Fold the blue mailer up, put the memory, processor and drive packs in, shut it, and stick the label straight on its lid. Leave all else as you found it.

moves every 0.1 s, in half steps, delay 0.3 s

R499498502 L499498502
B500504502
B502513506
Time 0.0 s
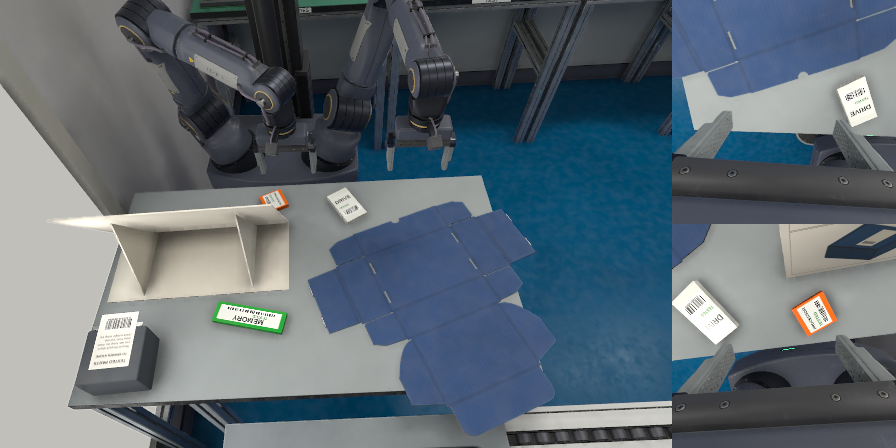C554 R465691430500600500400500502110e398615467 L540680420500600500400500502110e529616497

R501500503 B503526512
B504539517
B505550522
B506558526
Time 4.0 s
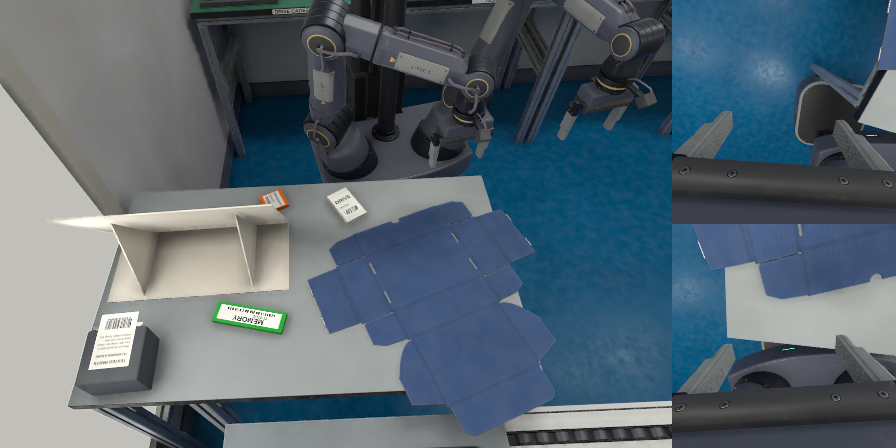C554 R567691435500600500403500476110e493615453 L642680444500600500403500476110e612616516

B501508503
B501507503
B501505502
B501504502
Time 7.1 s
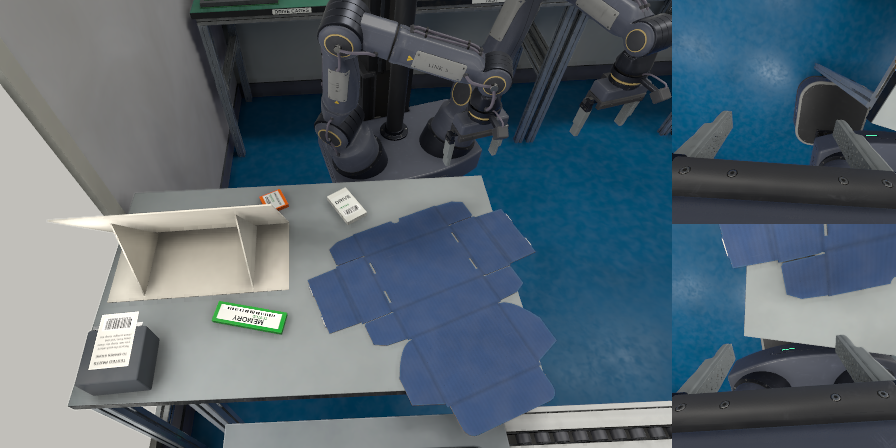C554 R575691437500600500403500474110e500615453 L649680447500600500403500474110e618616519

E378502
E396501
E429501
hold
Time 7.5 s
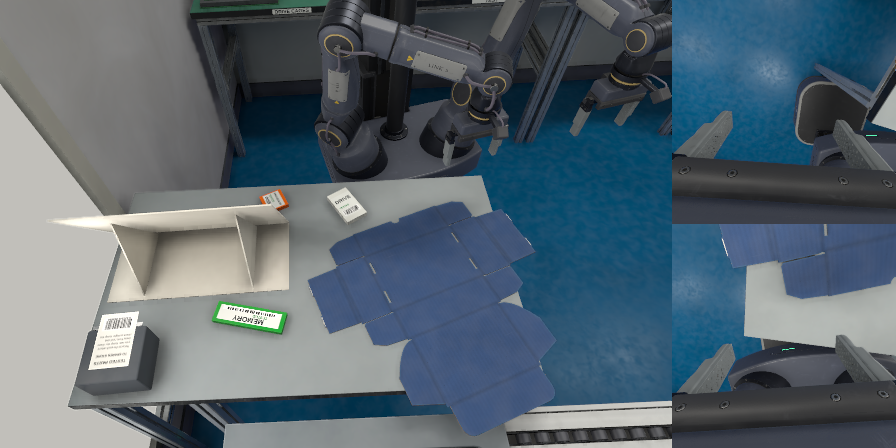C554 R575691437500600500403500474110e500615453 L649680447500600500403500474110e618616519

hold
hold
hold
hold
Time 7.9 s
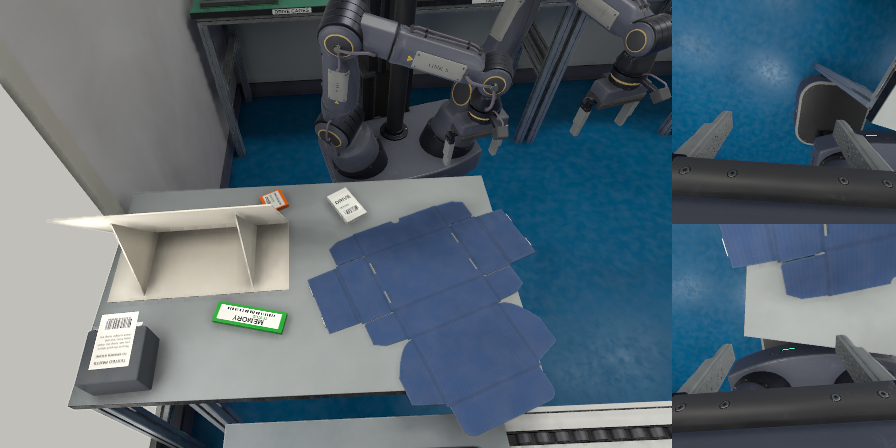C554 R575691437500600500403500474110e500615453 L649680447500600500403500474110e618616519

hold
R472502465500480500460 L481506476500516500460
R444508425500460500460 L461514449500534500460
R427510399500448500460 L449520430500546500460
R423510395500444500500 L448522426500548500500
R423510395498442500460 L448522426498548500500
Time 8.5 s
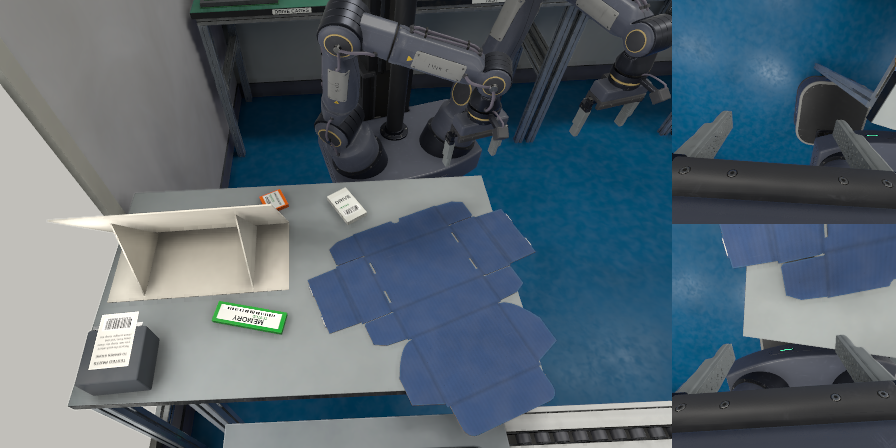C554 R571692432500600500406500465110e497615452 L647681444500600500402500482110e619616515

R419510391498440500460 L444522421498552500460
R423510395500442500460 L444522423498552500460
R421510393500442500460 L444524421500552500460
R421510393498440500463 L444524421500552500460
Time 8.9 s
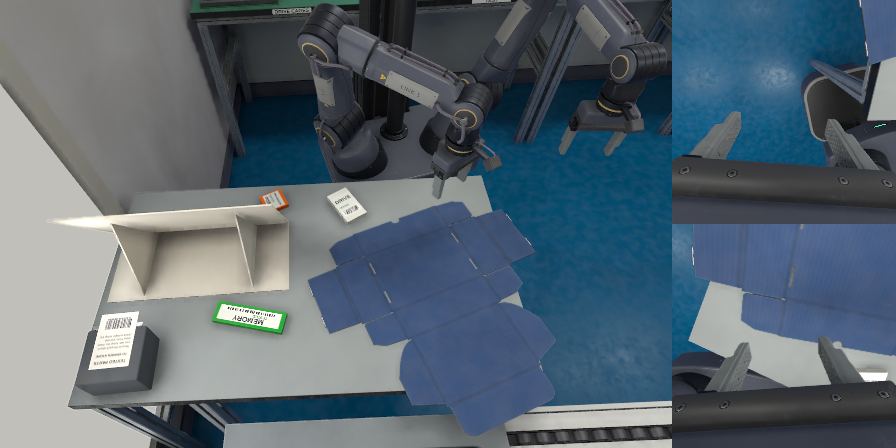C554 R555695410500600500428500431058e489617447 L636686428500600500401500517077e624617503

R423510393498440502500 L444524421498552500460
R423510395498442502500 L446524422498552500500
R425512395498442500500 L446522422498552500500
R423510393498442500500 L444522421500552500500
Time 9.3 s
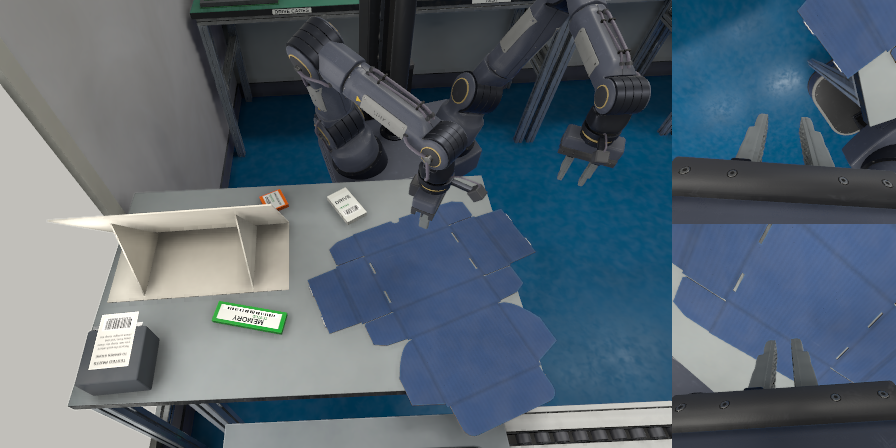C554 R539697387500600500463501407001e485621440 L625691411500600501415500552020e626620486

R425510397500442500500 L446522424500550500500
R423510395500440500500 L446524424498550500500
R423510393498440500500 L450524426498550500500
R430510402498446500500 L453520434498546500500
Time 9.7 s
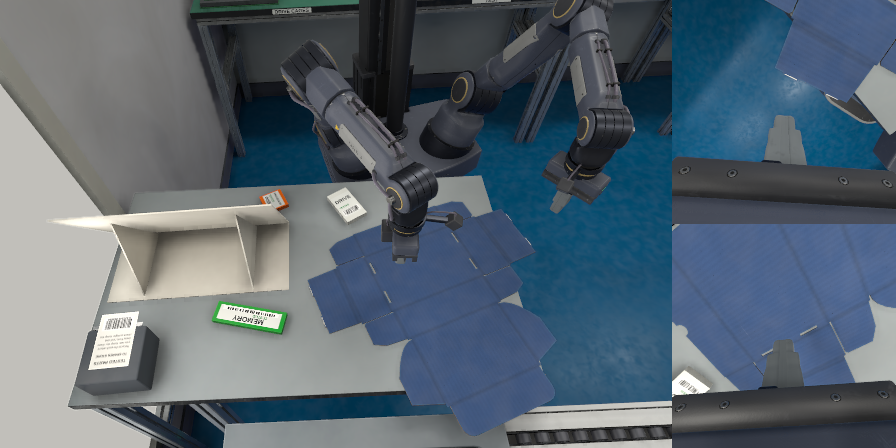C554 R523699365500600500503500400000e483628429 L614696395500600501440500580000e625626469

R435508412498450502500 L458518441500540500500
R461504449498470502500 L474510465500524500500
R486500482
R502496502498498500500
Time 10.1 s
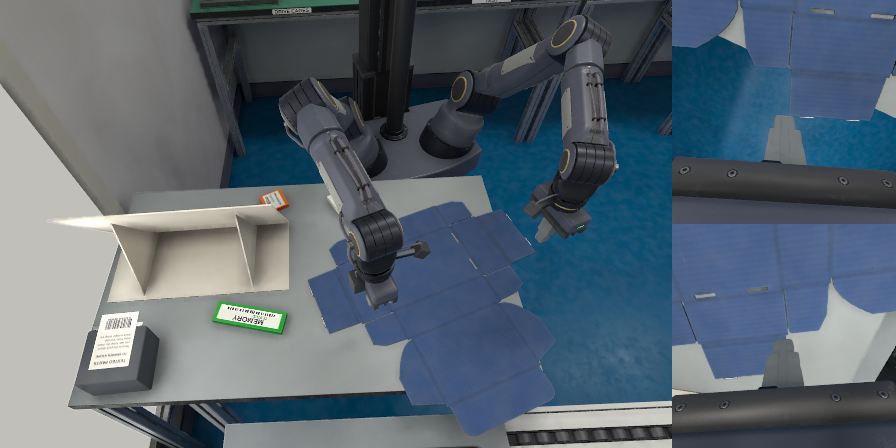C554 R508702343501600501542501409000e482641415 L603701379500600500471500596000e621634454

L502498504
hold
hold
R502498502
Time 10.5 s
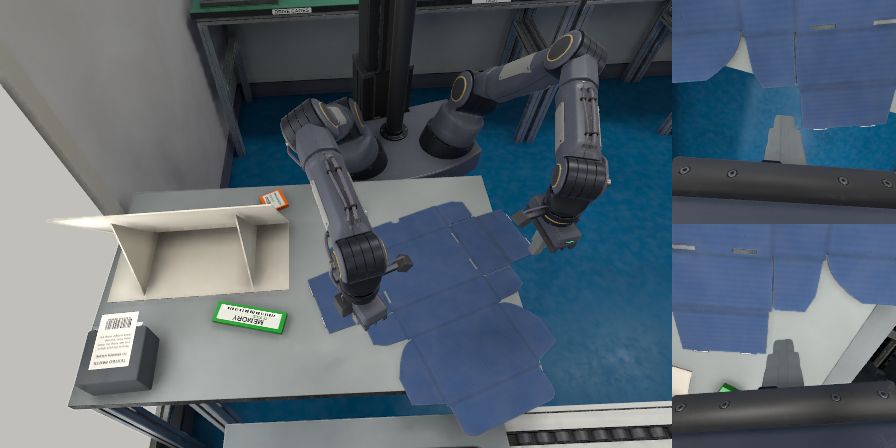C554 R504702338500600500551500414000e482643414 L601702376501600500479500598000e620635452

hold
R504496504 L502496504
hold
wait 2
R500500502 L500500502
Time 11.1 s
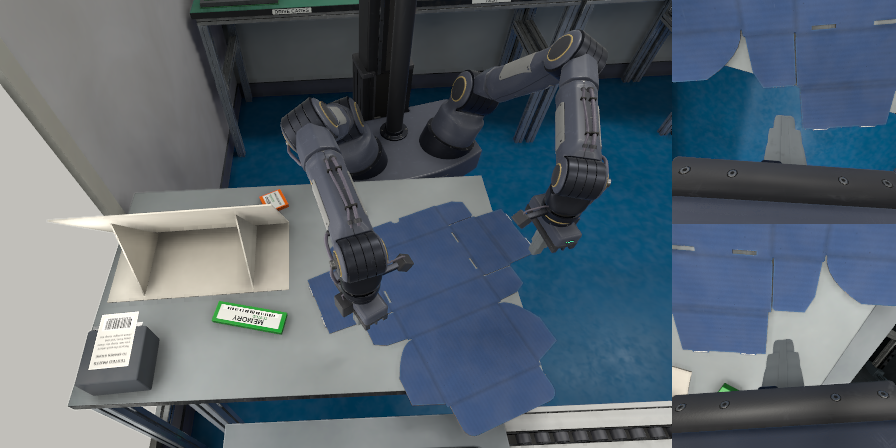C554 R505702338500600500551500414000e482642414 L601702376500600500478500598000e620635452

R500508502e500516496 L500510502e502514498
R500524502e500532496 L500526502e502530498
R500542502e500544496 L502542502e502544498
R500548502e502548496 L502548502e502546498
R500546504e502546496 L500546502e500546498
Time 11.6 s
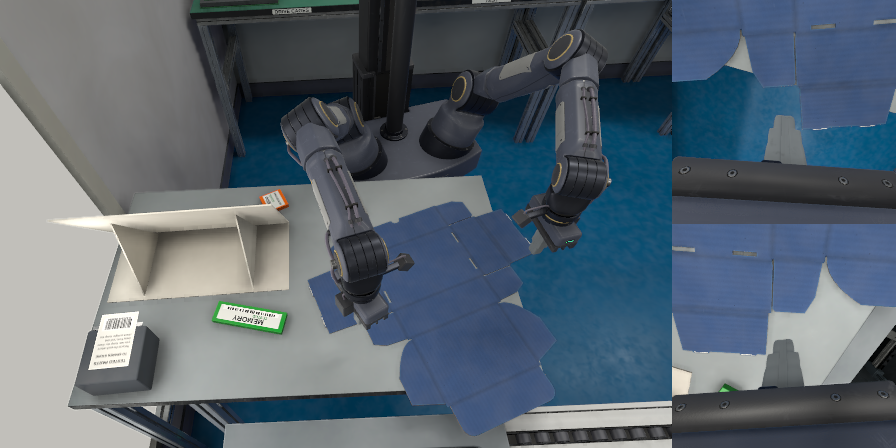C554 R505703338500600500551500414000e482645414 L601703376500600500478500598000e620638452

R500536504e502546498 L500536502e500544498
R500518502e504534498 L500520502e500532500
Le500512500
hold
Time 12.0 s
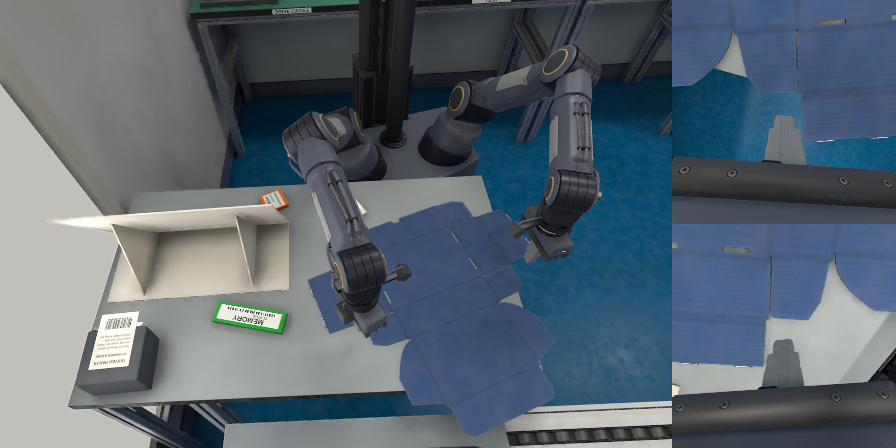C554 R504713338500600500551500414000e482654414 L601713376500600500478500598000e621647452

hold
hold
R500526502 L500524500
R500548500 L498546500500500502500
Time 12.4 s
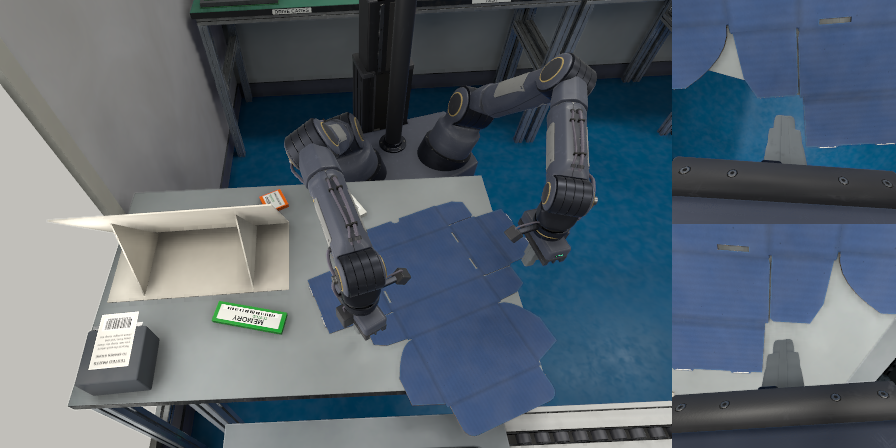C554 R504715338500600500551500414000e482655414 L601715376500600500478500598000e621648452

R500550500 L498548500
R502530502500500500500 L500528502
R502512504 L500512502
R502506504 L500504502
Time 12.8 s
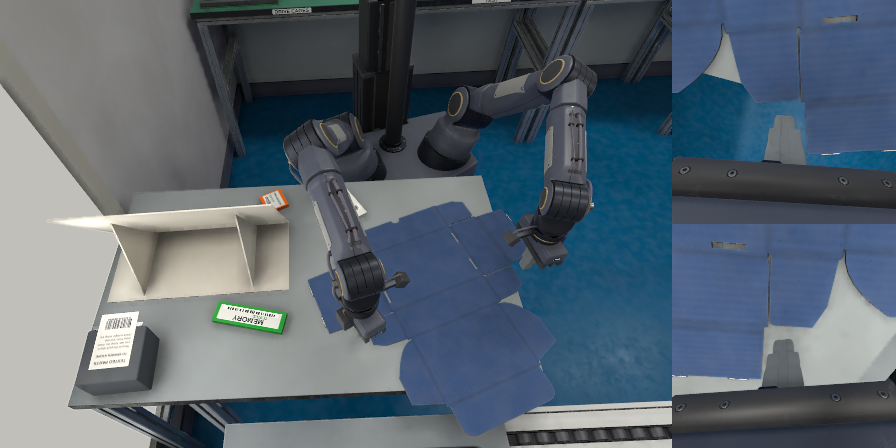C554 R504721338500600500551500414000e481657413 L601721376500600500478500598000e621650451

hold
hold
R506504505 L496496500
R509504507 L492496499
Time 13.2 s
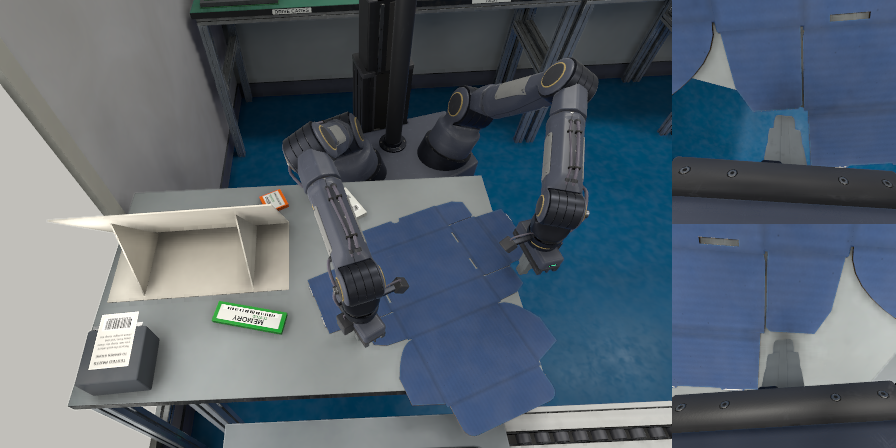C554 R504723338500600499551499414000e481657413 L601724376500600500478500598000e622650450

R517502510 L486496496
R525502511 L488496499
R533502510502494500500 L501498510498496500500
R546502507500490500500 L517500528498490500500
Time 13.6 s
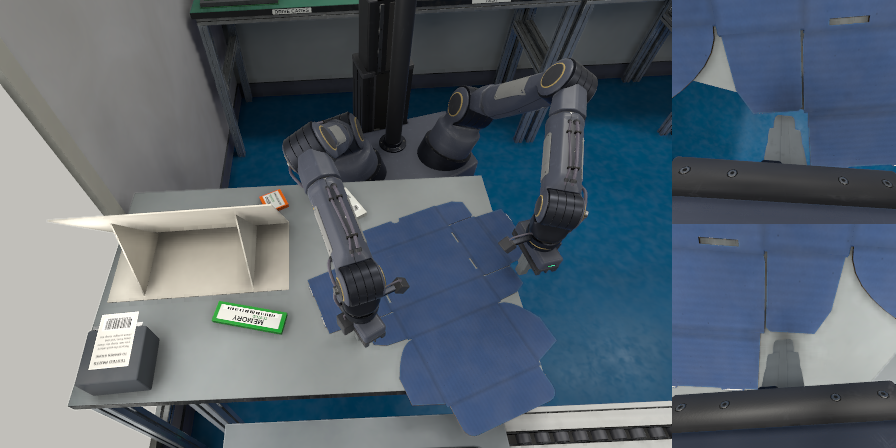C554 R505723338500600499550500414000e481656413 L599724376500600500478500598000e621650450

R570502508500484498500 L533500548500484500500
R582502509500480498500 L538500560500482502500
R577502511502482496500 L534498556500484502500
R561502509502486496500 L525498543500488502500
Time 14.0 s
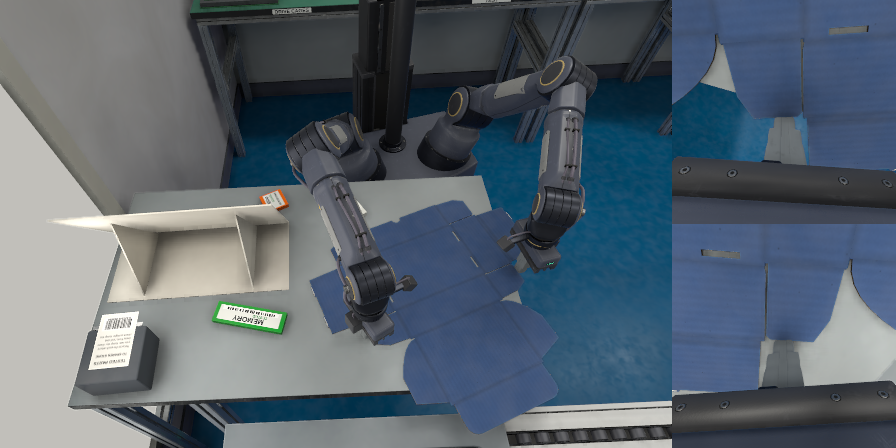C554 R511723339499600499554500416000e485657412 L601724379501600500474500596000e623647454

R530500501 L519496528
R504498496500496498500 L514490518500498502540
R490496495 L505462511500498500540
R490492497 L489438507500498500540
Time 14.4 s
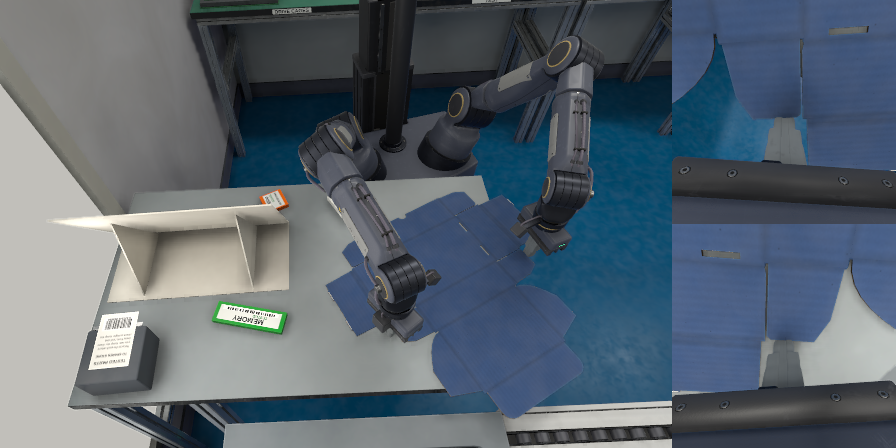C554 R523723340499600500563500422000e490658411 L608724389500600500464500593000e626643463

L453440505498496500540
R498496502 L421466505500492500540
L403484507500492500538
L401492507500492500500
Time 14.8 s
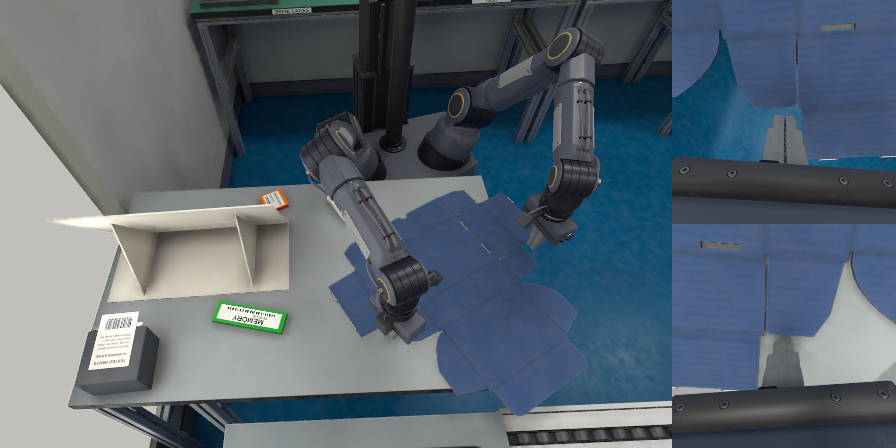C554 R522722339500600500564500423000e490659410 L608715391500600500462500593015e625640466

L399494507500490500500
L401494507500490500500
L401496507500490500500
L405502508500490502500
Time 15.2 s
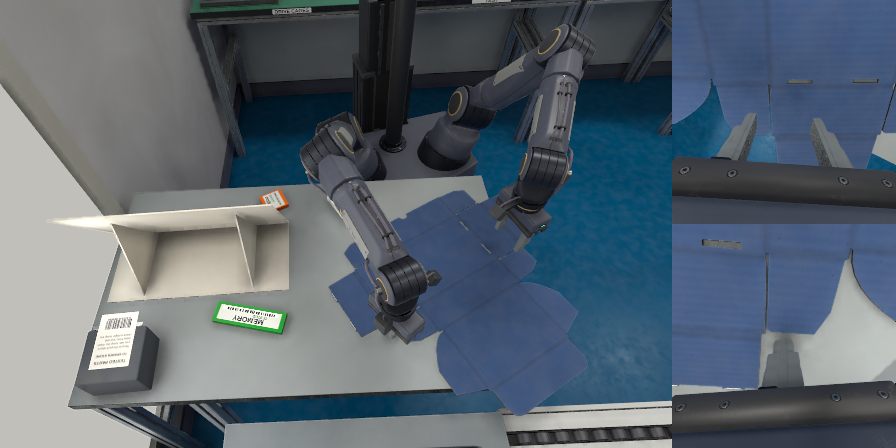C554 R522722339500600500564500423000e490659410 L588712392500600500457500590060e617639462

L421526505500492502500
L445546504
L474550503500498500500
L492538503
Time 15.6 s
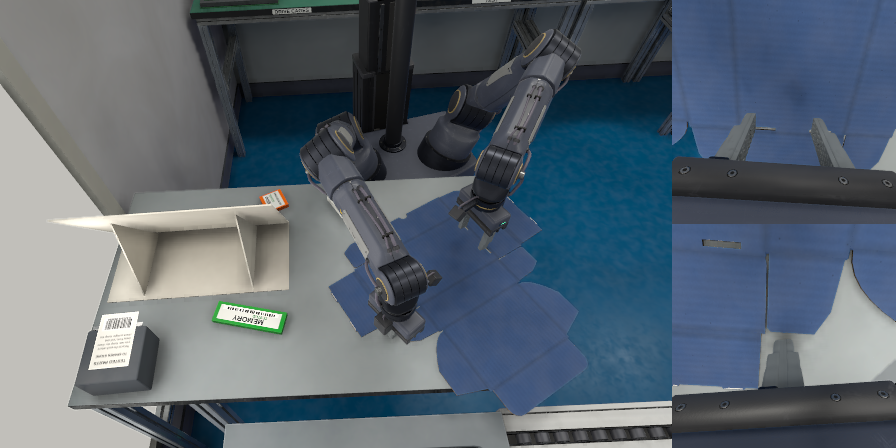C554 R522722338500600500564500423000e490659410 L568712393500600500450500587060e608640458

L500530502
L502526502
L502518502
hold
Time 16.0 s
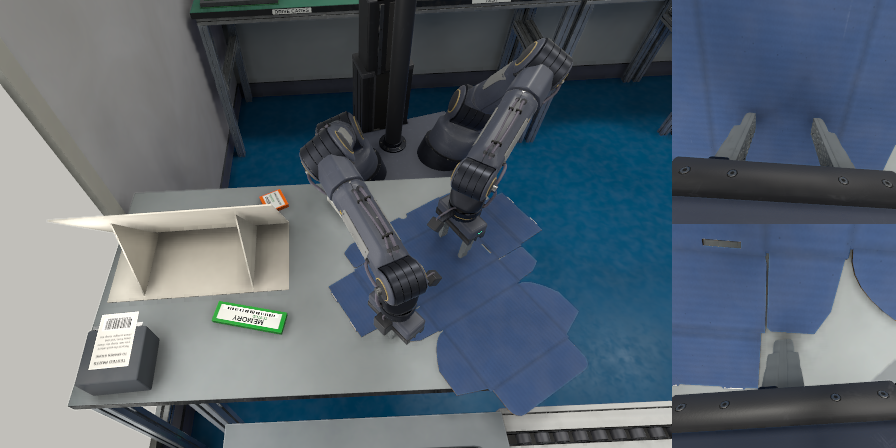C554 R522722338500600500564500423000e490659410 L562722393500600500449500586060e606641454

hold
hold
hold
hold
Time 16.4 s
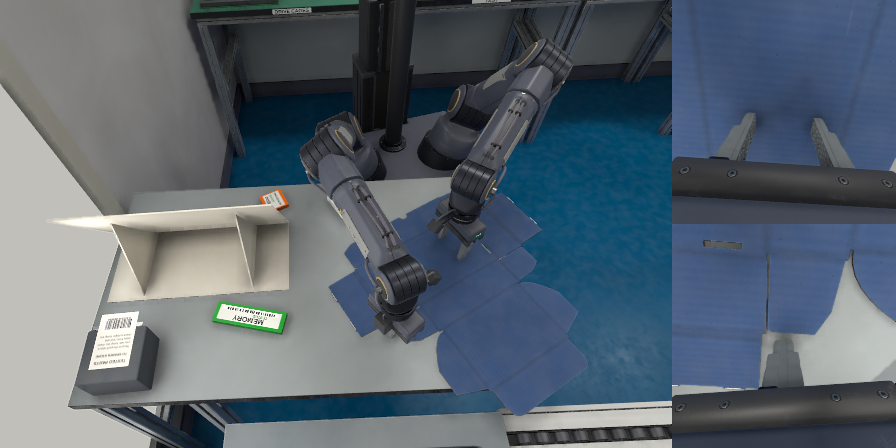C554 R522722339500600500564500423000e490659410 L562722393500600500449500586060e606642454

hold
R498498500
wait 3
R502502502 L502520500
R506508505 L502522500
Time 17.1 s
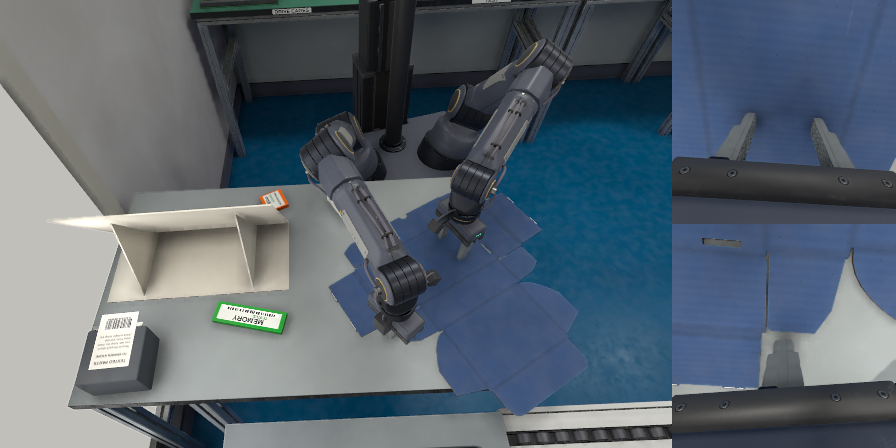C554 R522722338500600500564500423000e490659410 L562722393500600500449500586060e606642454

R511506507
R519502512
R521502512
R517500510498500498500
R513492507489500489500
